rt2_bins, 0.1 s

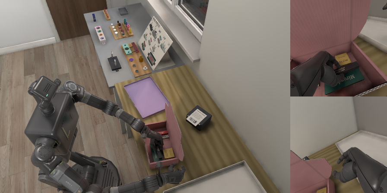R 710 -167 1090, 22 81 -55, 97 -26 0, 14, tips 15 26 124, 15 67 125, 7 43 74, -10 40 66, -22 39 59. L 595 10 944, 15 -44 -89, -96 -29 -1, 10, tips 15 -29 124, 16 -63 125, 7 -45 63, -10 -42 56, -22 -42 51. Base. Camera 590 -699 2304, -6 65 -76, 100 7 -2

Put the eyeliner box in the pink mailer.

0 129 129 129 128 128 128 218 128 128 128 128 128 128 128 128 128 128 128 128 128 128 128 127 131 144 126 128 128 209 128 128 128 128 128 128 128 130 130 128 130 130 127 127 130 128 128 128
